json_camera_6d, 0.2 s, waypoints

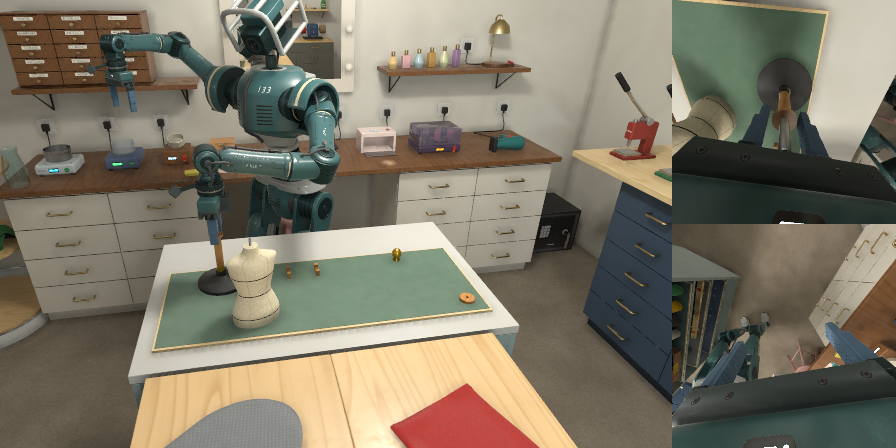R -757 -424 1667, 0 89 45, -77 -29 57, 110. L -310 30 1207, 0 89 45, -3 -45 89, 39. Base. Camera 730, 0 -89 -45
{"right": {"position": [-0.757, -0.424, 1.667], "rotation": [-0.638, 0.348, -0.687, -0.770, -0.293, 0.567], "gripper": 0.110}, "left": {"position": [-0.310, 0.030, 1.207], "rotation": [-1.000, 0.012, -0.029, -0.031, -0.452, 0.891], "gripper": 0.039}, "base": [0.000, 0.000, 0.000]}

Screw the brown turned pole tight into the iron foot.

{"right": {"position": [-0.757, -0.423, 1.667], "rotation": [-0.638, 0.348, -0.687, -0.770, -0.292, 0.567], "gripper": 0.110}, "left": {"position": [-0.310, 0.031, 1.207], "rotation": [-0.591, 0.366, -0.719, -0.807, -0.269, 0.526], "gripper": 0.039}, "base": [0.000, 0.000, 0.000]}
